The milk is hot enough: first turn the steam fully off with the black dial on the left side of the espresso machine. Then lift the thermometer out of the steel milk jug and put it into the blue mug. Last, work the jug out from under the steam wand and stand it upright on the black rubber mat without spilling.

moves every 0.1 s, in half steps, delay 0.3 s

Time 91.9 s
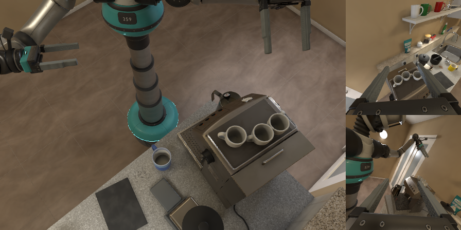C565 R424659375598507519520466408080e356696416 L561627348508550414401497489080e571655430

hold
L500502500499502498500
L503504501498504494496
L511516511495506487500
L523534526494512479500
L533552536492516473500
L539566541493518471496
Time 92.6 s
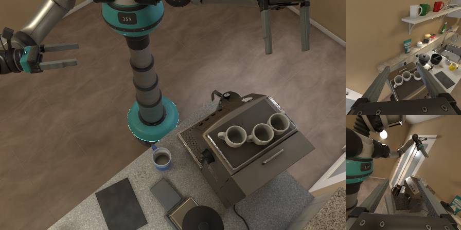C565 R424659375598507519520466408080e356696416 L561627349508548413400500491076e571657430

L540574538492518469500e469608508
L539576534492518467500e470596539
L536576533492516467500e466588545
L534576528492516467496
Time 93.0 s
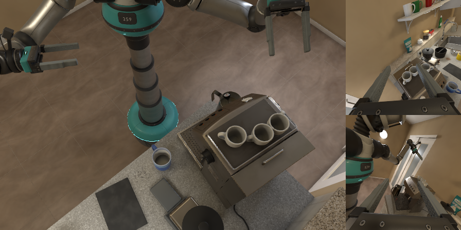C565 R424659375598507519520466408080e356696416 L568639356506541409402520503072e567678425

L531576520493518466500
L527576515493518466500
L525576514492516467500
L524576512492516467496
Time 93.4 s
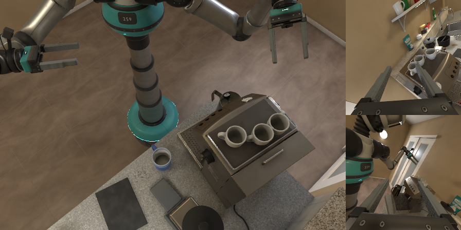C565 R424659375598507519520466408080e356697416 L576656363503533405411544512068e559699432

L523574508492516467500
L522574507492518467500
L521574505491518465500
L519574504491516465500e467522504
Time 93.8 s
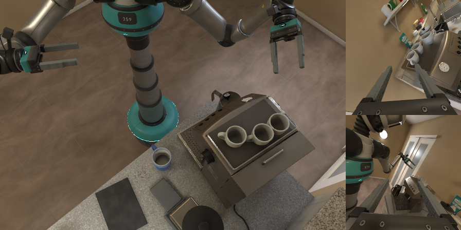C565 R424659375598507519520466408080e356696416 L581672365498526403426565519064e548712436

L516574502492516467500e472518500
L515572499492516467497e482512503
L516574498493516464497e488508502
L515574499493516464500
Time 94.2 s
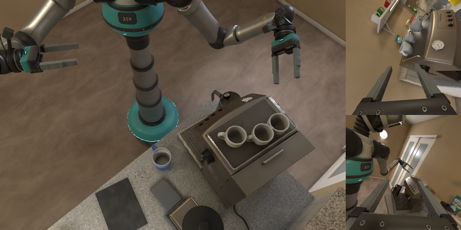C565 R424659375598507519520466408080e356696416 L586689366491519402448583521064e540719439

L512570498492514467500
L512564498493514471500
L510550498495512476500
L506534498496508484500
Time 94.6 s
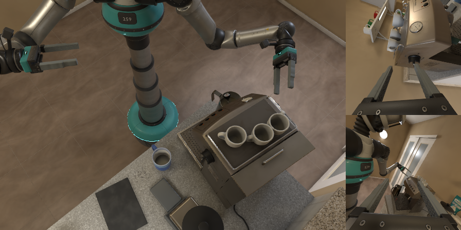C565 R424659375598507519520466408080e356696416 L589705366484515402473594519061e537720439

L502518499498504490500
L500506500
hold
hold
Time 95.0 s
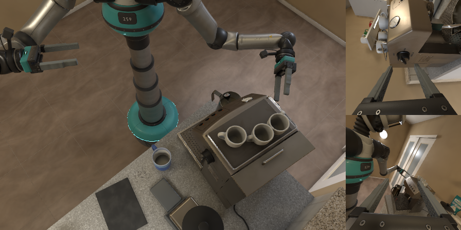C565 R424659375598507519520466408080e356696416 L591714365479513403489598516061e539720439

L499500498
L495500491
L489500483
L485502472501498502500e486508480
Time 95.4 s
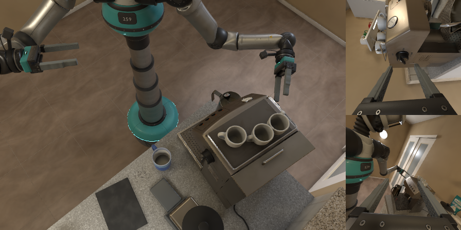C565 R424659375598507519520466408080e356696416 L591715365479514403490598516061e539719440

L481502462501498502497
L482504460
L486506465
L493504471500500500495
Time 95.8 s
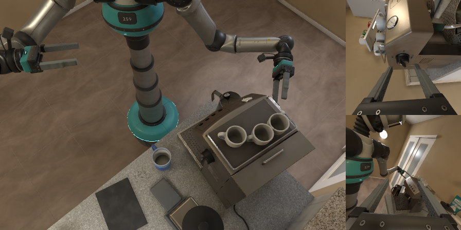C565 R424659375598507519520466408080e356696416 L588715360480514403489598516061e537720437

L496502478
L498502488
L499500496
L500500500
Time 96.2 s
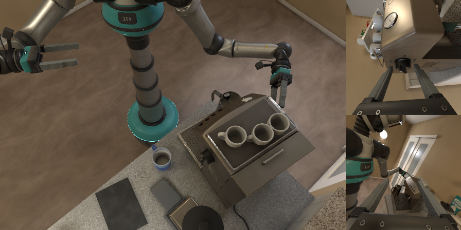C565 R424659375598507519520466408080e356696416 L585716353480514403489598517056e535721434

L500500500500500500460
L500500500500500500460
L500500500500500500460
L500500500500500500490
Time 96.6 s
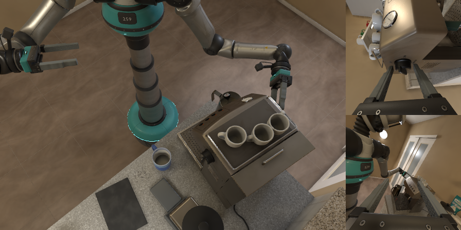C565 R424659375598507519520466408080e356696416 L585716352480514403489598517052e535721433

L500500500500500500490
L500500500500500500490
hold
L500500500505500502500
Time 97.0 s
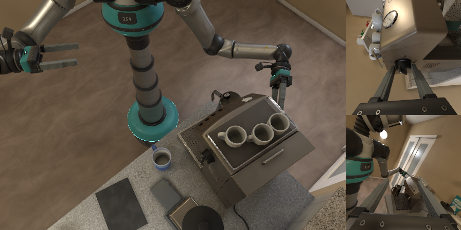C565 R424659375598507519520466408080e356696416 L585716352480514403489598516045e535721433

L501500502511500506500
L501500502520500512500
L501500502526500518500
L500500500529500521500
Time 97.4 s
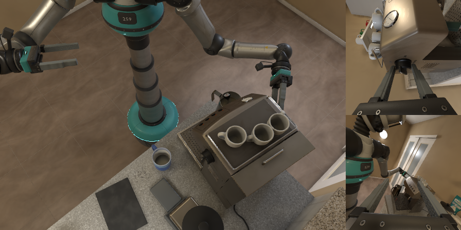C565 R424659375598507519520466408080e356696416 L585716352480516403488597519045e535721433

L500500500532500522500e533478496
L500500500532500522500
L500500500531500520500
L500502500531500520500
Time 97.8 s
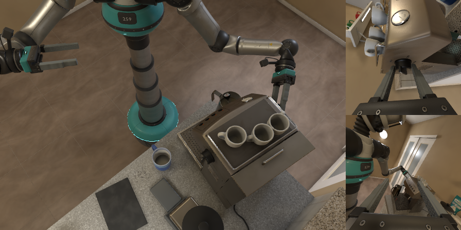C565 R424659375598507519520466408080e356696416 L585716352476532408475589538045e540718435

L500502500531500520500
L500502500532500522500
L500502500534500521500
L500502500534500521500e538452488
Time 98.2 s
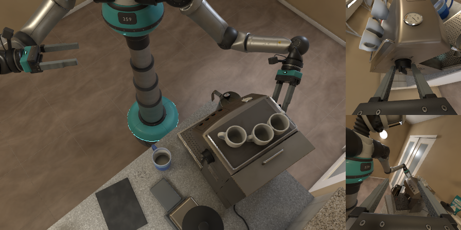C565 R424659375598507519520466408080e356696416 L585716352470549418462572558045e548712433

L499502498531502520500
L497502499531502520500e536444488
L497502499531500518500
L497502499523500515500e523454487
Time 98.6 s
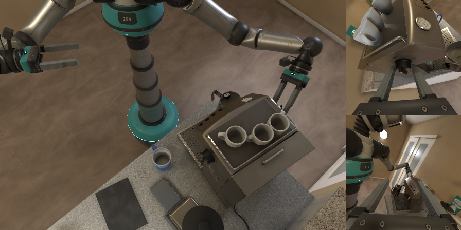C565 R424659375598507519520466408080e356697416 L585716352461562432452549573045e556703430

L497502499514500509500
L497504499508500505500
L497504499
hold
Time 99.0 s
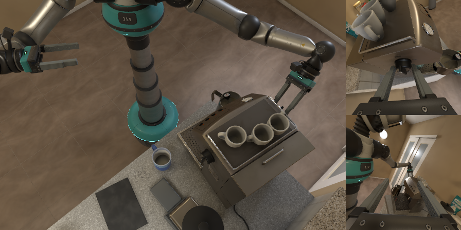C565 R424659375598507519520466408080e356696416 L586716352452569445448528581044e563691427

hold
L500500500500500500500
hold
hold
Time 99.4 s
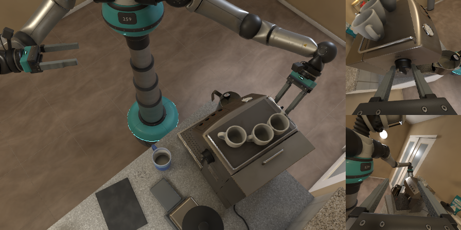C565 R424659375598507519520466408080e356696416 L586715352451569446448526581044e564689426

hold
L500500500500500500522
hold
hold
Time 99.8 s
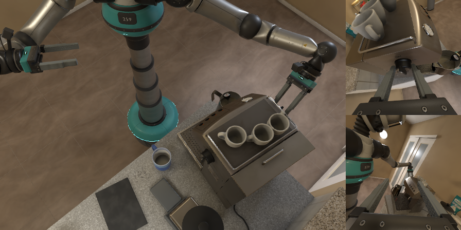C565 R424659375598507519520466408080e356696416 L586715352451569446448526581044e564689426

hold
hold
hold
hold
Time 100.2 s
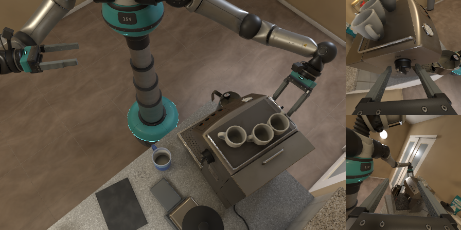C565 R424659375598507519520466408080e356696416 L586716352451569447448526581066e564689426

hold
L503496501
L507490508503500501500e507484508
L513480518503496501500e512482519
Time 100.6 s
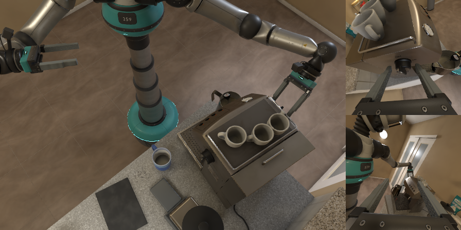C565 R424659375598507519520466408080e356696416 L586715352451569447448526581066e564689426

L518474530504490500500e510488531
L514474535507482502500e507498540
L502484533511474502500e498516546
L495494532516468502500e491528544
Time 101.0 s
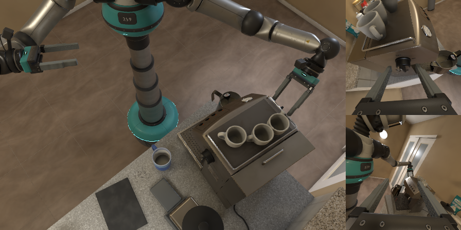C565 R424659375598507519520466408080e356696416 L588712355452570446446525580066e565687428

L493496531516466502500e491524544
L491496531516466502500e494514545
L486496531517468504500e492514540
L485496529517466504496e490512536
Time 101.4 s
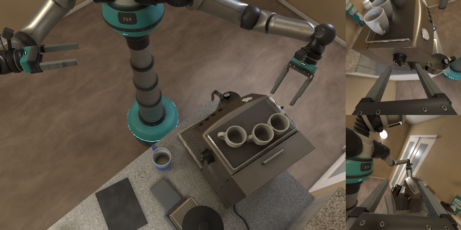C565 R424659375598507519520466408080e356697416 L588709362463574445430517570066e565689437

L485496529516466502500e494504539
L482496531516466502495e493502537
L477496530517468504500e497496536
L475496529517468504496e499490537
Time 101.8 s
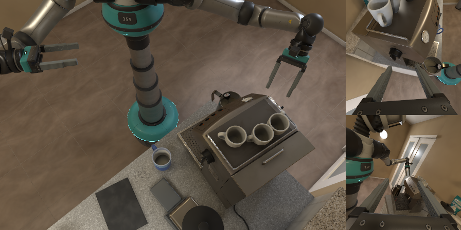C565 R424659375598507519520466408080e356696416 L585709369475581446414508551062e563693446

L472498528517468504500e501484536
L467498526517466504496e500482532
L461500526517466504500e499488524
L456504525519468504497
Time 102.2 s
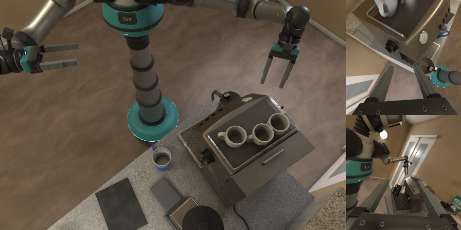C565 R424659375598507519520466408080e356697416 L580708376486587452404501529055e562692455

L451508523519468504500
L443516520519468504496e502490512
L438528517516466502500e502488510
L436540516515466501496
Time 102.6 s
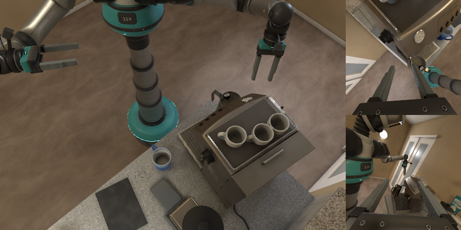C565 R424659375598507519520466408080e356696416 L572708381495592462400496504048e562689460

L437558514515466501500
L443574509513466501500
L454584509509466501500
L467578508506470500500
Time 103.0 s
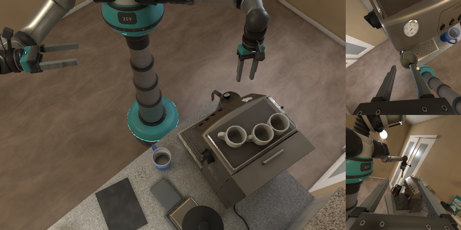C565 R424659375598507519520466408080e356696416 L558716385503596473402497478040e562688462

L479558506504478499500
L490534502502488499500
L496514501
hold
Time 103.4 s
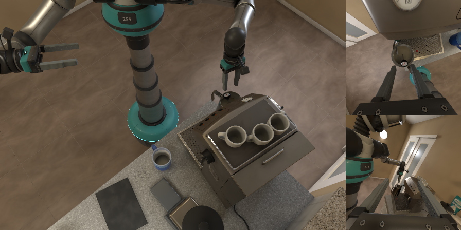C565 R424659375598507519520466408080e356696416 L549733387509598482410500456040e562689462

hold
hold
L502506499497498499500
L503514497495498498500
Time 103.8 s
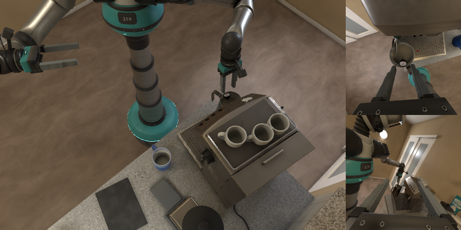C565 R424659375598507519520466408080e356696416 L548735387510598483412500453040e561690462

L505526496489498494500
L506534493484496491497
L504536494484496491500e482510531
L504534494486498491500
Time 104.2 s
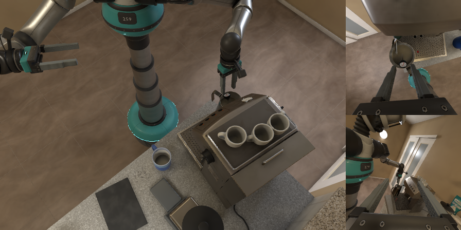C565 R424659375598507519520466408080e356696416 L549738387511597480412500452040e561690463

L506532493486498491500
L504528494486498492500
L503522497490498495500
L503516497492498497500
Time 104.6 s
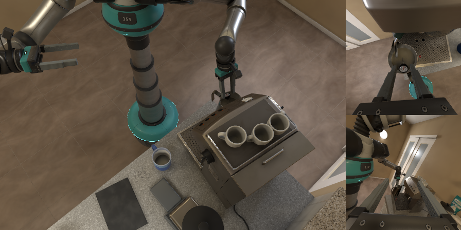C565 R424659375598507519520466408080e356697416 L550745385518593469413501450037e557693469

hold
hold
L500500500
L500500500500500500463
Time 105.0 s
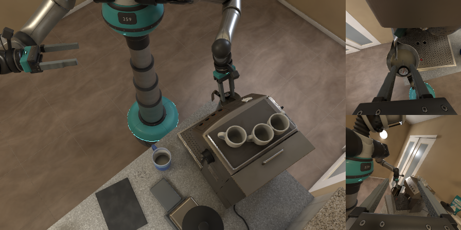C565 R424659375598507519520466408080e356696416 L550750385522590463414500449037e553696473

hold
hold
hold
hold
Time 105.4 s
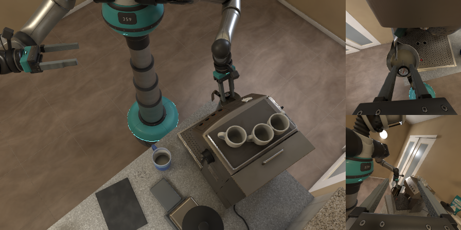C565 R424659375598507519520466408080e356696416 L551750385522590463414500449030e553696473

hold
hold
hold
L500488500503500501500
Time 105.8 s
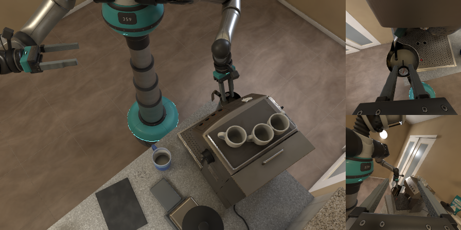C565 R424659375598507519520466408080e356696416 L551750385522590463414500449029e553696473

L502476499505500502500
L503460497511500506500
L502448495518500513500
L502434493523498515500
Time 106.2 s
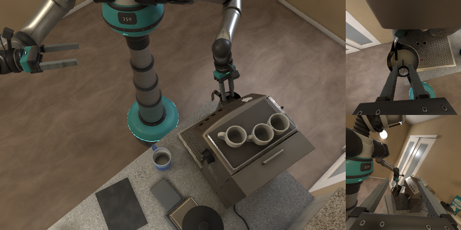C565 R424659375598507519520466408080e356696416 L551748385522591464414500449029e553696473

L503422492525498516500
L502410495525500514500
L501400497520502512500e540440437
L499396496518500513500e536432443
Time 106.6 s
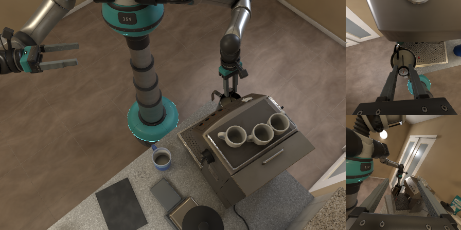C565 R424659375598507519520466408080e356696416 L551736384514596477415500448029e560692464

L490406495516502513500e525446443
L467450487501510515500
L443500479487518518500
L434524474480522521500
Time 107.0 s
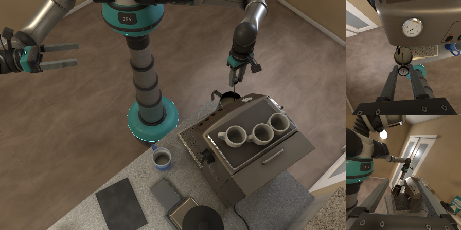C565 R424659375598507519520466408080e356697416 L551714383504600491414499448029e568680449

L440530472478522521500
L443532468476520520500
L442530467475520518500
L441530463474522516500
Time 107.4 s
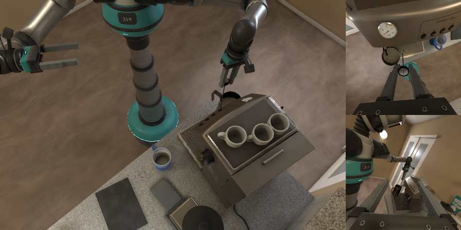C565 R424659375598507519520466408080e356697416 L540713378490598483409484461029e569680446

L438530462476524516500
L432532457475524512500
L427534455473524508500
L421534451475524501500
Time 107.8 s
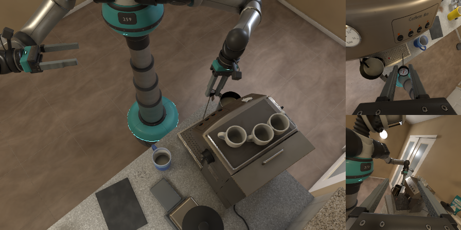C565 R424659375598507519520466408080e356697416 L527720371473591469408466481029e566687449

L420532449479524495500
L430526458485520489500
L445520468490514485500
L453516473492510484500
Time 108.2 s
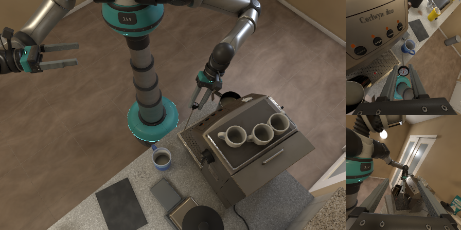C565 R424659375598507519520466408080e356697416 L510727361463584459408462505029e565689445

L452516471495510481500
L445516470498510473500
L446514471500510468500
L454508475501508470500
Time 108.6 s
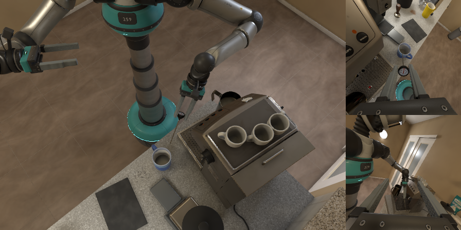C565 R424659375598507519520466408080e356697416 L498732354468584457405473517029e565688430

L468504482501506476500
L479502491501504485500
L490502495501502491500
hold
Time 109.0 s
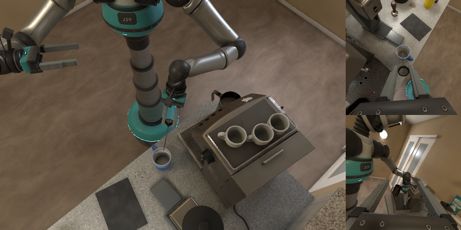C565 R423659375598507519520466408080e356697416 L488734348485590458403494524029e551702412

hold
hold
L499510498
L497524493
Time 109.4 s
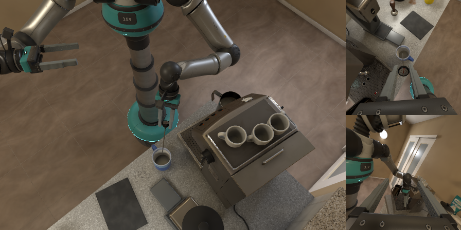C565 R423659375598507519520466408080e356697416 L485735347490591459403500525029e545704406

L496544484
L494560479
L494566479
L494564479
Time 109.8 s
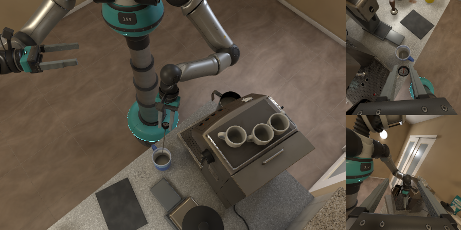C565 R424659375598507519520466408080e356697416 L485738346489591459403500525029e545704407

L494552483
L498538488
L498532490
L498530490
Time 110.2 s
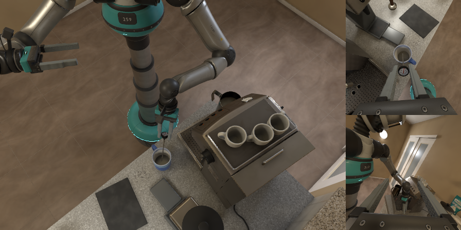C565 R424659375598507519520466408080e356697416 L484752341490591459403500525029e542708408

L497526493
L498520494
L499512496
L499504498500500500517
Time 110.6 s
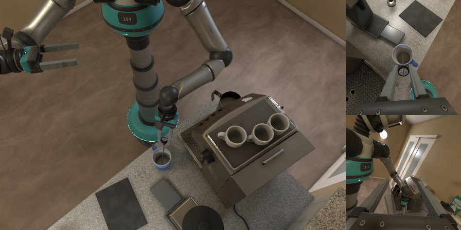C565 R424659375598507519520466408080e356697416 L483759338489591459403500525029e540710409

hold
hold
hold
hold
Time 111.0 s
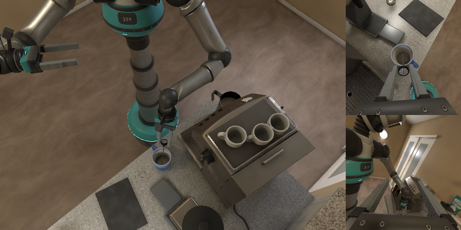C565 R424659375598507519520466408080e356697416 L483761338489591459403500525036e539711409

hold
L502488506
L505474513
L511458528503502497500
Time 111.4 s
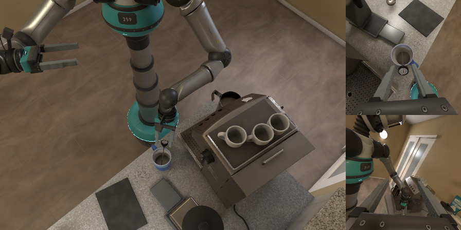C565 R424659375598507519520466408080e356697416 L483761338489591459403500525046e539711409

L518448542508504493500
L528452556516506485500
L537464567523508476493
L539470573526508473500
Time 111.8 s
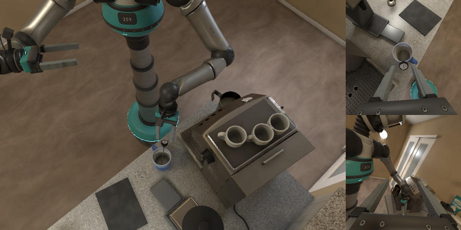C565 R424659375598507519520466408080e356697416 L485755342490591461403501526046e541709409

L537468574526508473488e517464476
L535470574524510474500e521452471
L539474575526510473495e522450472
L555490571527512477500e532446488
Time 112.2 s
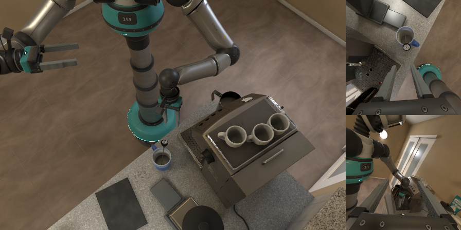C565 R424659375598507519520466408080e356697416 L492746357505597475406513533035e545705408

L572506565529514480495e545436506
L586516563531514481500e553434520
L591516559530514484494e546446531
L585514555529514487500
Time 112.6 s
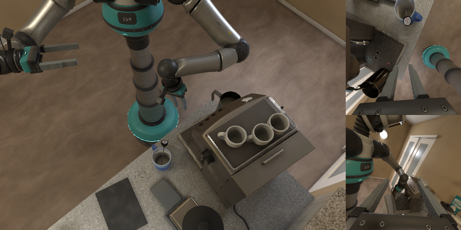C565 R423659375598507519520466408080e356697416 L503742372522597492413523544024e551694403

L577510550525514488500
L556506534518510491500
L534504521510506494500
L514502509505502496500
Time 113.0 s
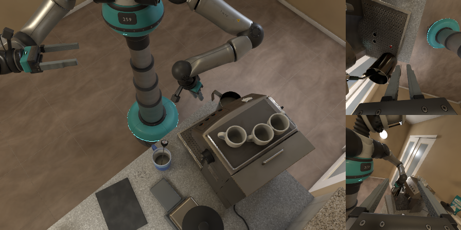C565 R424659375598507519520466408080e356697416 L522746385533594510421521558017e561682409

hold
L500500500
hold
L502502499
